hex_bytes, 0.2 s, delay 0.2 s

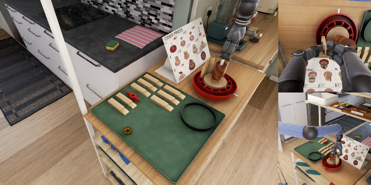R 493 545 856, -3 100 -4, -71 -4 -70, 5, tips 0 -14 176, 15 12 178, -15 14 178. Base. Camera 736, -1 69 72, 100 1 0

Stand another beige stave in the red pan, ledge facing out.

7FC80583B800800800FFF800800800800800800800800800800800800
